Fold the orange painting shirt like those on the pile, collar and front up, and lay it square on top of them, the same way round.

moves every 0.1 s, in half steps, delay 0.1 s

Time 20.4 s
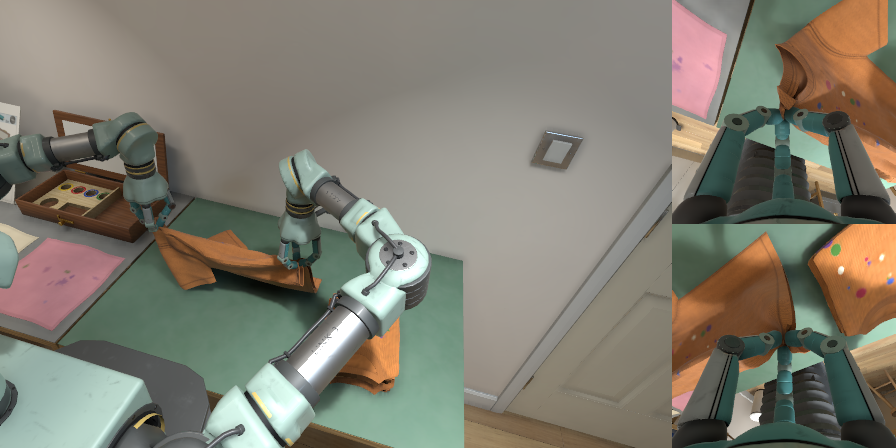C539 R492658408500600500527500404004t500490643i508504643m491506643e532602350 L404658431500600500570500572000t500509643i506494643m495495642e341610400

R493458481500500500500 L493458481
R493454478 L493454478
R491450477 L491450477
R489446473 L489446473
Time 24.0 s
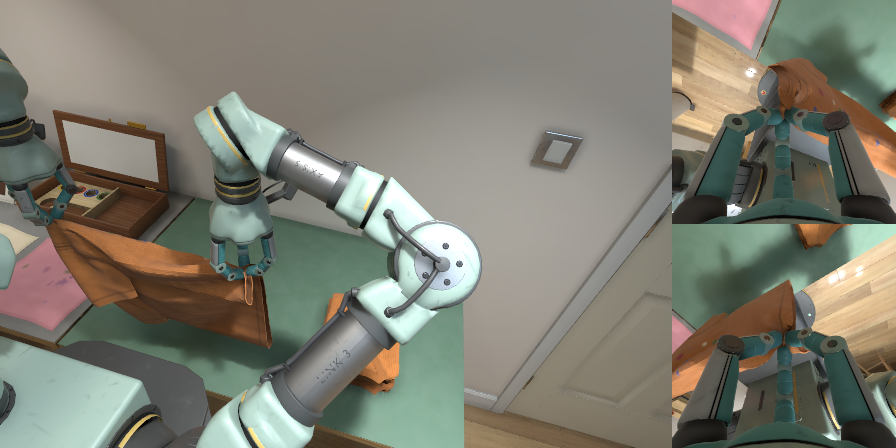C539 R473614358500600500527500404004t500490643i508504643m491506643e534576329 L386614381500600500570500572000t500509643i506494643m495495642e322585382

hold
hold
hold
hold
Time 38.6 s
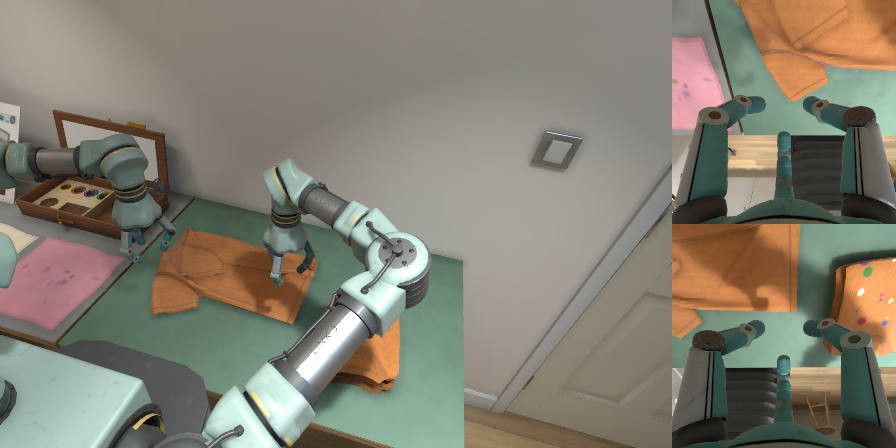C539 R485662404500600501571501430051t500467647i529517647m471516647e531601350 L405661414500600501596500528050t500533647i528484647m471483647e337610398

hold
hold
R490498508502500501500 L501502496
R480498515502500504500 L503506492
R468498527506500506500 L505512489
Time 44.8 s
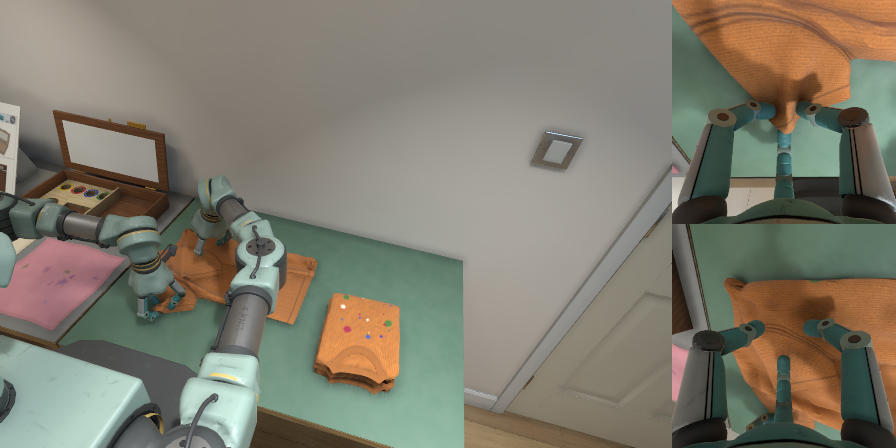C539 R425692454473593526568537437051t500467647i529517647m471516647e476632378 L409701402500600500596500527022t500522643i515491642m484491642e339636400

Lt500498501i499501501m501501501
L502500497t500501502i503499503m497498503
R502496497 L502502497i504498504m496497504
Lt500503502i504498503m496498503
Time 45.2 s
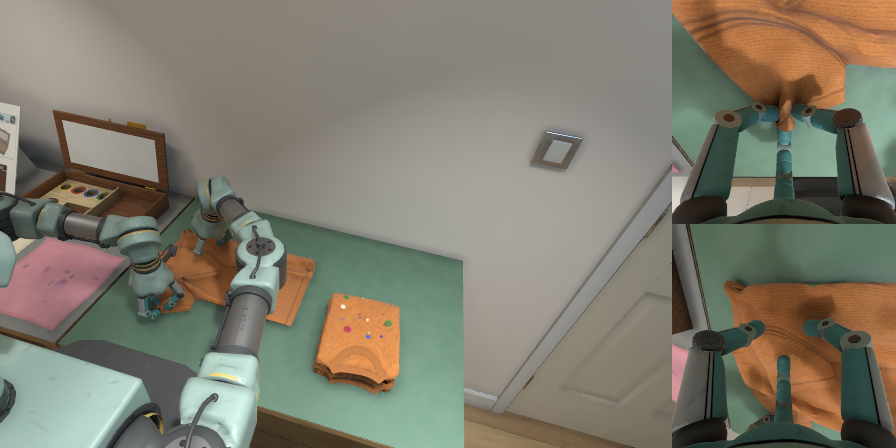C539 R424692454473593526568537437051t500467647i529517647m471516647e476632378 L409701402500600500596500527016t500518643i513493643m486492643e339636400

Li503498502m497498502
Lt500503502
Lt500504502i504498502m498499501
Li505497502m497498501
Lt500506503i507496503m496498502
Lt500507503i508495503m495497502
L499502497t500507503i508495503m495497502
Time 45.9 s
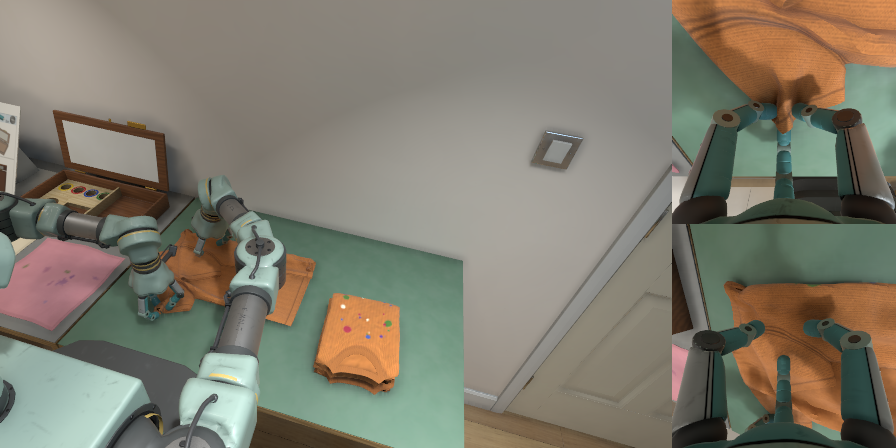C539 R425692454473593526568537437051t500467647i529517647m471516647e476632378 L409700402500600500596500527023t500520645i516491645m482489646e339636400

Lt500508502i508495502m495497501
Lt500503502i503498502m499500501
Lt500502501
Lt500497499i496502499m506503498
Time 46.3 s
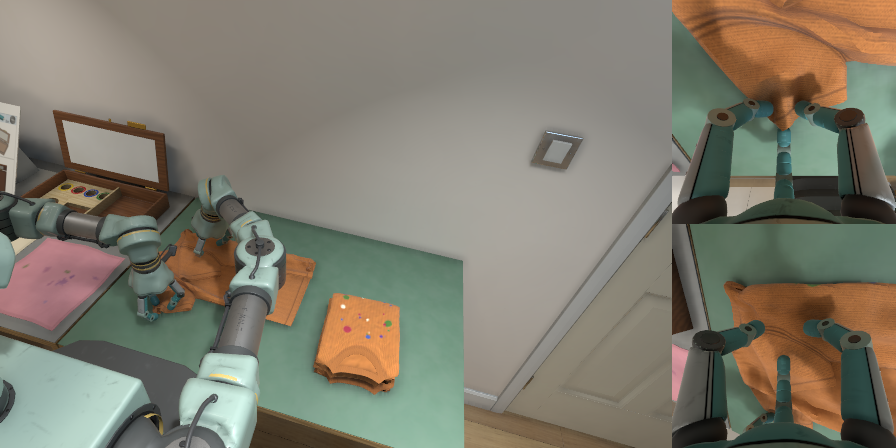C539 R425692454473593526568537437051t500467647i529517647m471516647e476632378 L409700402500600500596500527030t500523646i520489646m479488647e339635400

L499504497t500493497i491505496m511507495
L499502497t500489496i487508494m515508493
Lt500489496i486508493m514508492
L499500497t500492497m510506495
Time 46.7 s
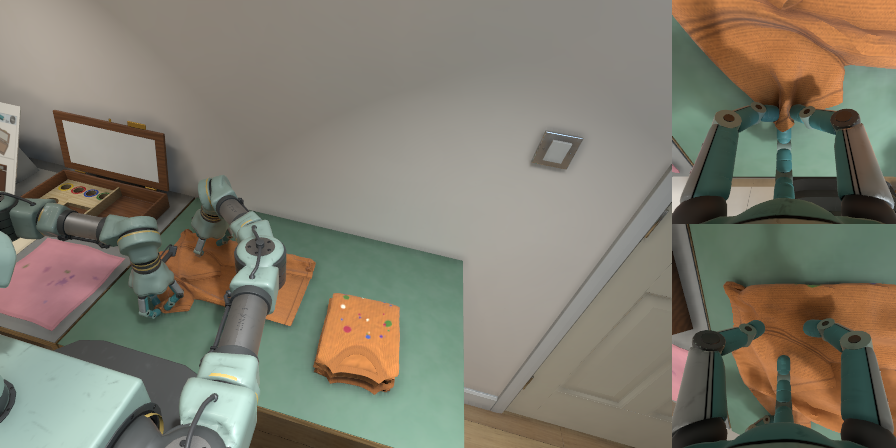C539 R424692454473593526568537437051t500467647i529517647m471516647e476632378 L409701402500600500596500527005t500513642i509495641m492495641e339636400

L501500498t500496499i494503498m505503498
L501502498t500499500i498501500m502501500
L501504498t500501501i500499501m500499501
Lt500502502i502498502m498498502
Lt500503503i503498503m497498503
Li502499502m499499501
Lt500499501i498502500m504502499
L499504497t500498500i496503498m506504497
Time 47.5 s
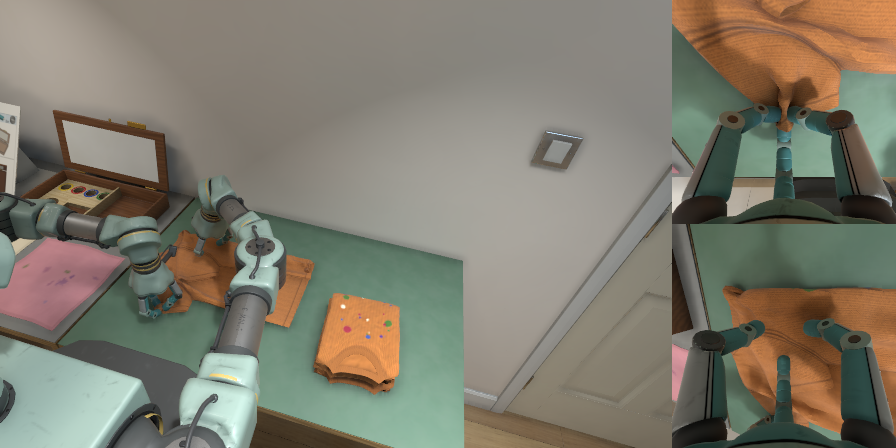C539 R425692454473593526568537437051t500467647i529517647m471516647e476632378 L409701402500600500596500527007t500512643i510494643m489494644e339636400

Lt500493497i490506494m512507493
L499502497t500492497i489507494m512507493
Li489507493m512507492
L499504497i489507493m513507492
Lt500492496i488507493
L499504497
L499502497
hold
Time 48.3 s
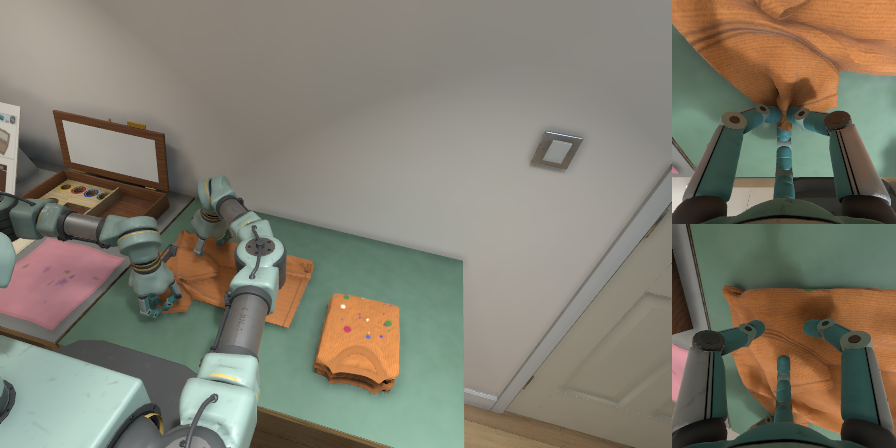C539 R424692454473593526568537437051t500467647i529517647m471516647e476632378 L409701402500600500596500527004t500510643i508495643m491495644e339636400

L499504497
hold
hold
L499502497
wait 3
R501498496
hold
R501500496
R501500498
R501500498
R499500497
hold
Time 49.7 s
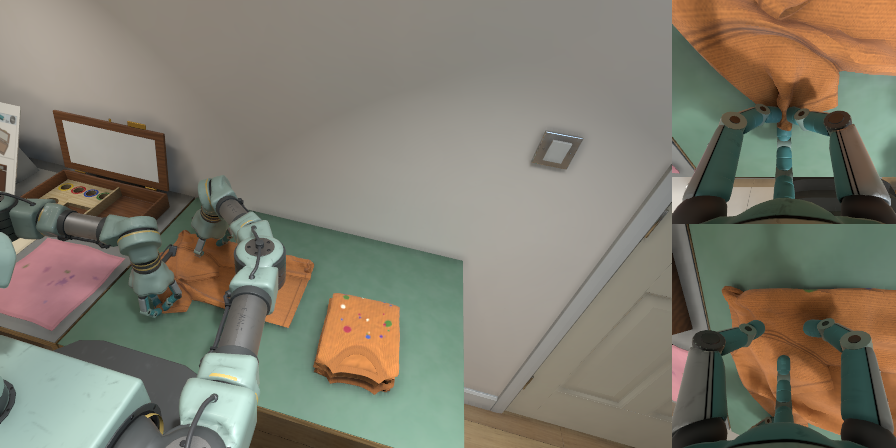C539 R424693454473593526568537437051t500467647i529517647m471516647e476633378 L409701402500600500596500527004t500510643i508495643m491495644e339636400

R501500496
R502500497
R502500497
R501500498
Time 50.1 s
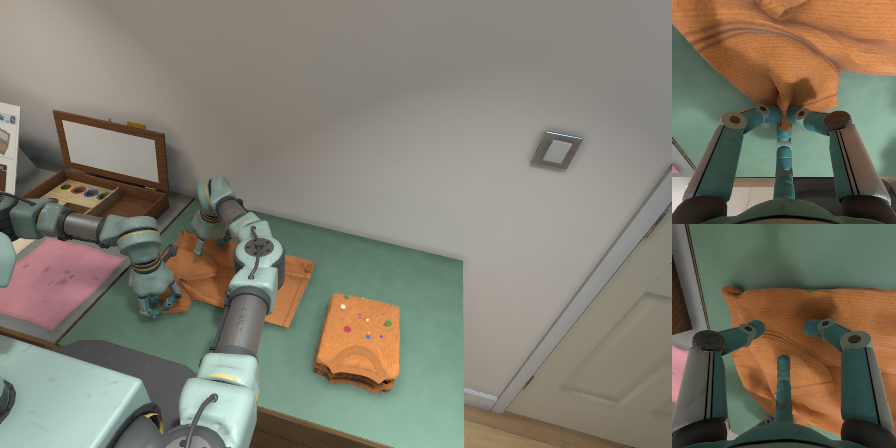C539 R424693454473593526568537437051t500467647i529517647m471516647e476633378 L409701402500600500596500527004t500510643i508495643m491495644e339636400

hold
R499500497
hold
R501500496
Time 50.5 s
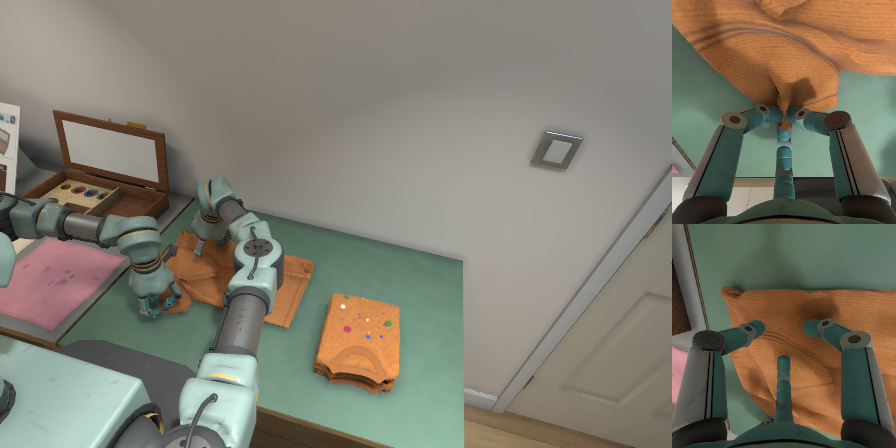C539 R424694455473593526568537437051t500467647i529517647m471516647e475633378 L409701402500600500596500527004t500510643i508495643m491495644e339636400

hold
R501500496
R501500498
R501500498
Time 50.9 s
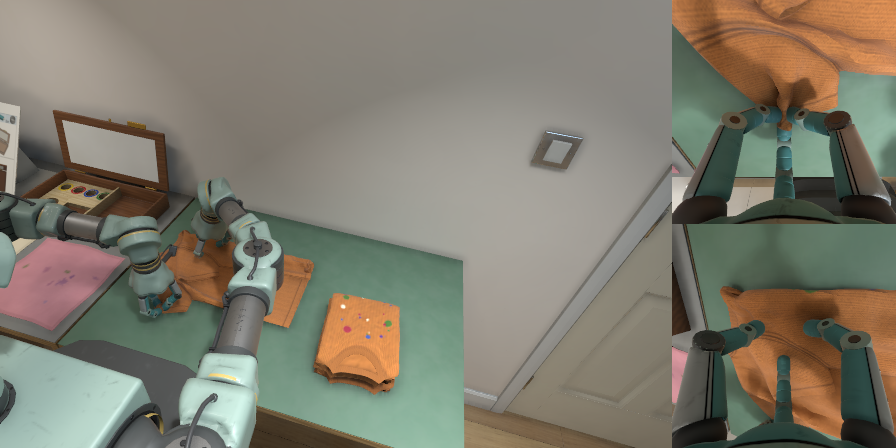C539 R424694455473593526568537437051t500467647i529517647m471516647e475634378 L409701402500600500596500527004t500510643i508495643m491495644e339636400

hold
hold
R501498496
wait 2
R502498494
R500502493
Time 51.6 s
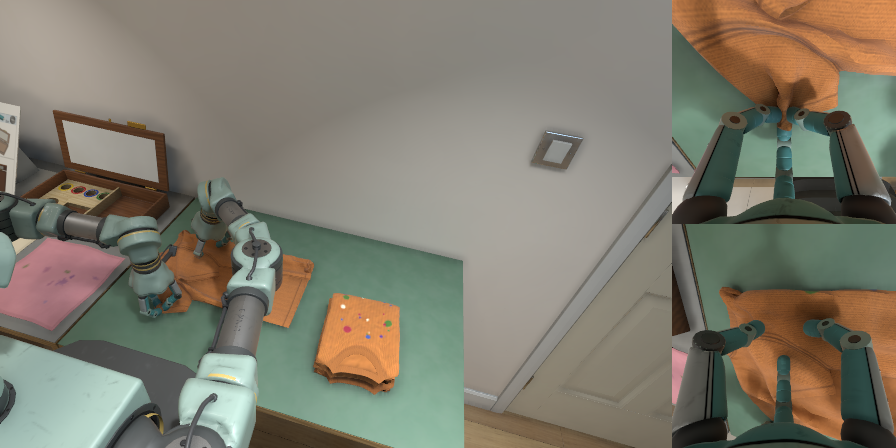C539 R424694455473593526568537437051t500467647i529517647m471516647e474634378 L409701402500600500596500527004t500510643i508495643m491495644e339636400

R498504489
R496506488
R497506486
R499506487
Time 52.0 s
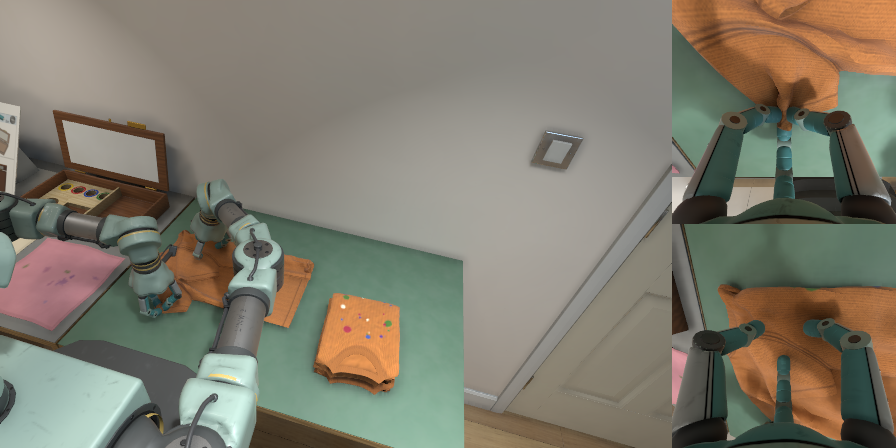C539 R423695454473593526568537437051t500467647i529517647m471516647e476634378 L409701402500600500596500527004t500510643i508495643m491495644e339636400

R497506486
R497504486
R499502487
hold
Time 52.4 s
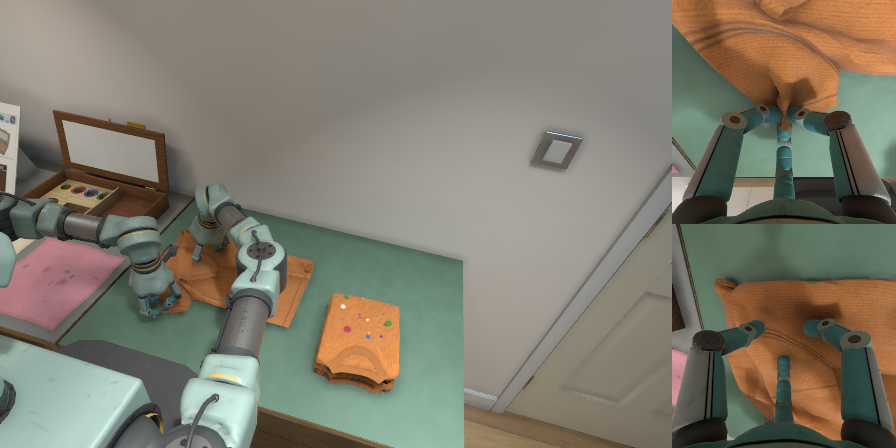C539 R423697452473593526568537437051t500467647i529517647m471516647e477635378 L409701402500600500596500527004t500510643i508495643m491495644e339636400

R501500496
hold
R499500497
R499500497
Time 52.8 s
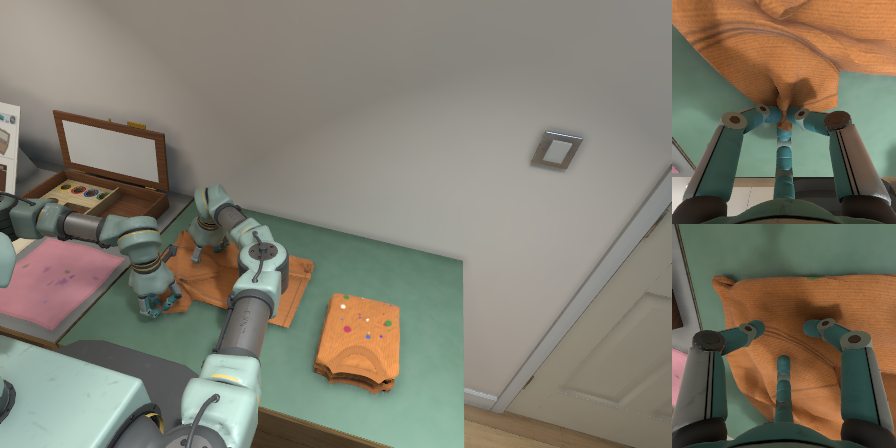C539 R423697452473593526568537437051t500467647i529517647m471516647e477635378 L409701402500600500596500527004t500510643i508495643m491495644e339636400

hold
R499500497
R499500497
hold
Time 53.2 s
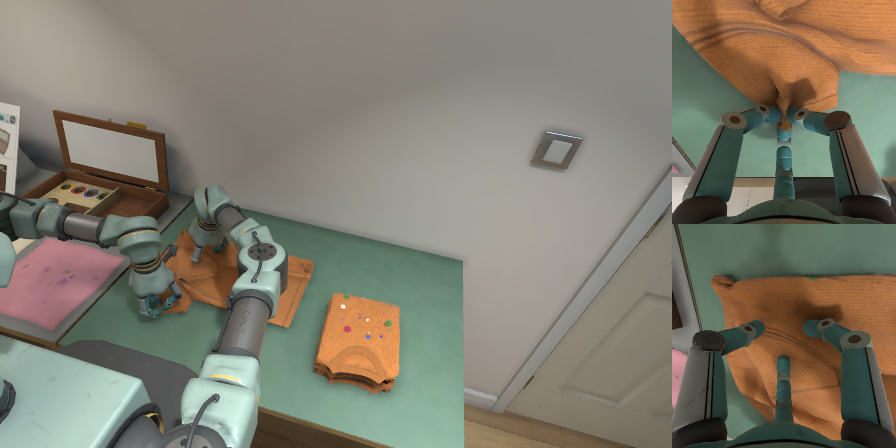C539 R422698452473593526568537437051t500467647i529517647m471516647e477636378 L409701402500600500596500527004t500510643i508495643m491495644e339636400

R499500497
hold
R502502497
hold
R502500497
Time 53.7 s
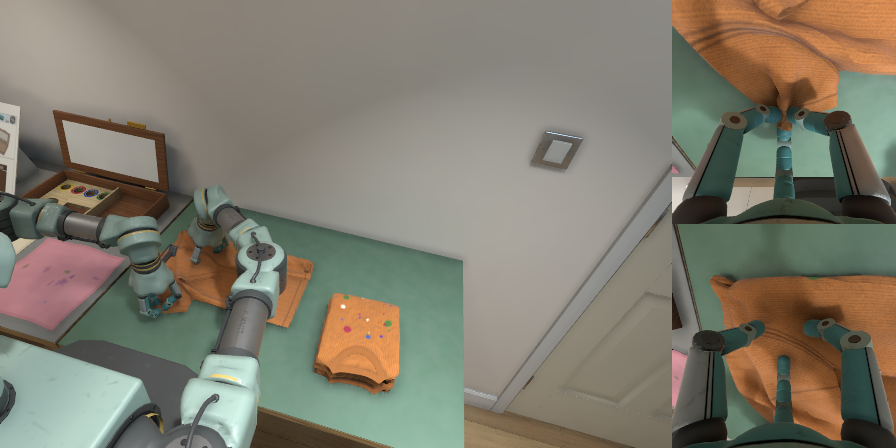C539 R422698452473593526568537437051t500467647i529517647m471516647e477636378 L409701402500600500596500527004t500510643i508495643m491495644e339636400

Rm500501500
hold
Ri499500500
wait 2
R499500497
hold
L501500496
R502498497m500502500 L499498494
L499494494
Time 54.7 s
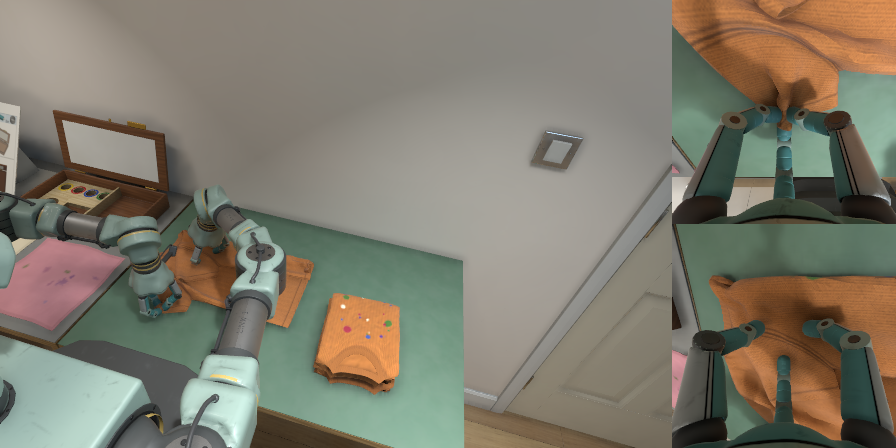C539 R422698452473593526568537437050t500467647i528516647m471516647e476636378 L409701402500600500596500527004t500510643i508495643m491495644e339636400

Ri500501500 L500488493
L498486492
L499486490t500491496
Rm500501500 L499490487
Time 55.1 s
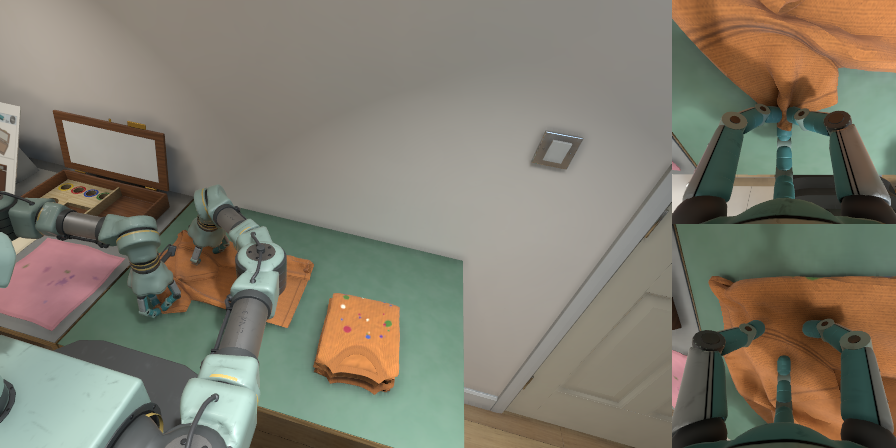C539 R422698452473593526568537437050t500467647i528517646m471517646e476636378 L408700402500600500596500527004t500510643i508495643m491495644e339635400

L500492486498502499500
Ri501500500 L498494484
L498494482i487508492m514508491
L497496479500500500500
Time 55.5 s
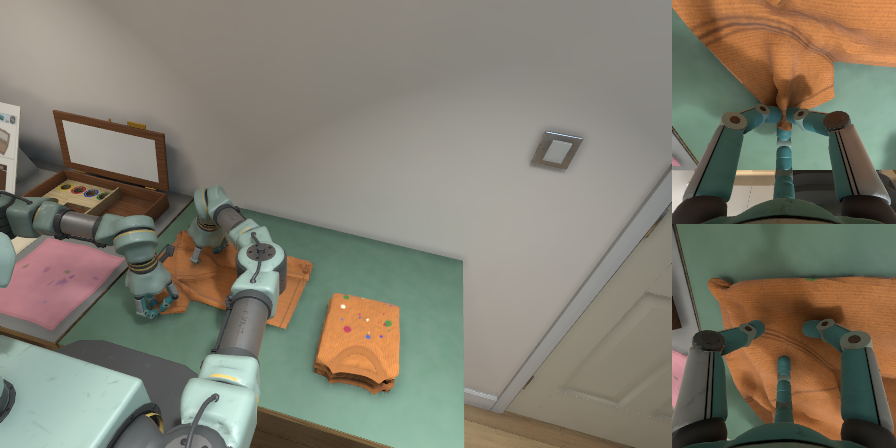C539 R422698452473593526568537437050t500467647i528516646m471517646e477636378 L408699400500600500596500527003t500510644i508495643m491495644e338635400

L496496478
Ri501501501 L495496475
L493496474
L495496472
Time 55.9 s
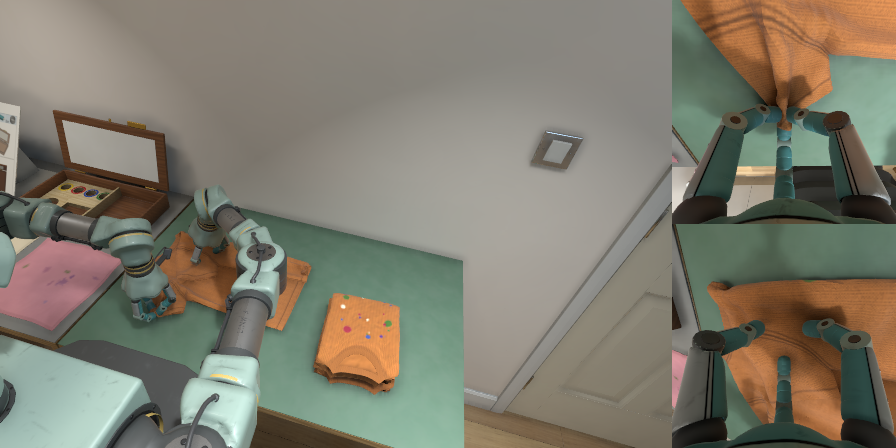C539 R422698452473593526568537437051t500467647i528516646m471517646e477636378 L407698397500600500596500527003t500510644i508495643m491495644e337635400

L495496472
L493496471
L493498471
Rm501500501 L495498472
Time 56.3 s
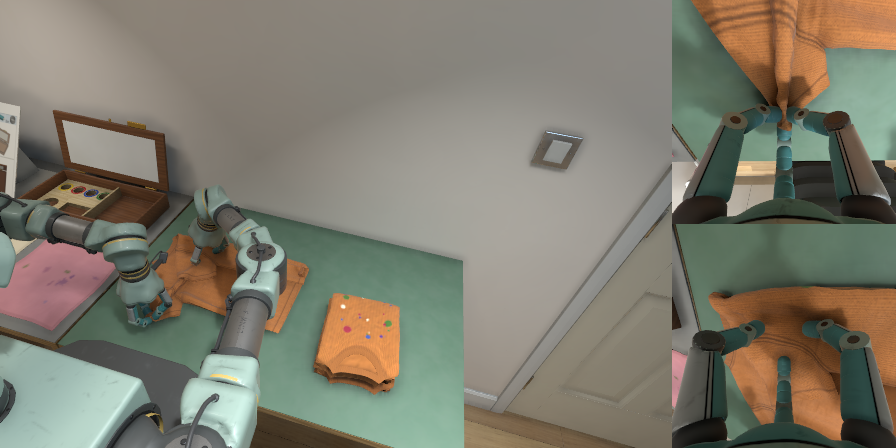C539 R422698452473593526568537437051t500467647i528516647m470517646e477636378 L406698393500600500596500527004t500510644i508495643m491495644e337635400

L495498472
R501500498i503501501 L495498475
R501500498i503501500m503499500 L496498478t500490495
R501498498m504499499 L498498482
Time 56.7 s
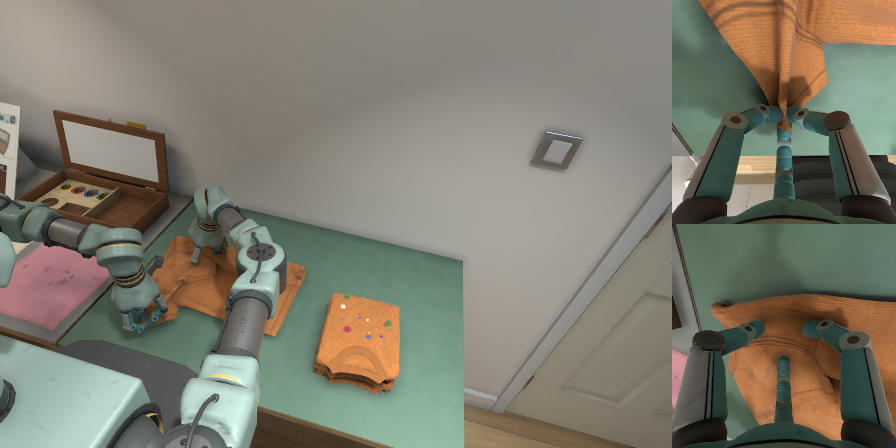C539 R422698452473593525568537437052t500467647i528517647m469518647e476636378 L405698389500600500596500527004t500510644i509496643m491495644e336636399

Rm505499499
hold
hold
R502498497
